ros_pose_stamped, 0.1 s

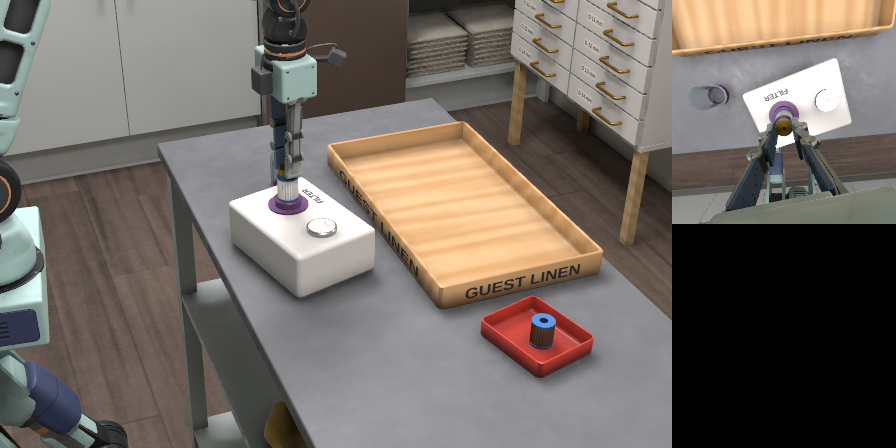R 493 83 167, -1 0 -100, 27 -96 0, 25. Base. Camera 191 -1383 974, 21 82 -53, 97 -25 0
pose: {position: {x: 0.4930, y: 0.0826, z: 0.1667}, orientation: {x: -0.991, y: -0.135, z: 0.003, w: 0.001}}
gripper: {position: 0.0250}
base: {forward: 0.0000, left: 0.0000, turn_left: 0.000}

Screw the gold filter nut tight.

pose: {position: {x: 0.4931, y: 0.0823, z: 0.1668}, orientation: {x: -0.991, y: -0.135, z: 0.003, w: 0.001}}
gripper: {position: 0.0382}
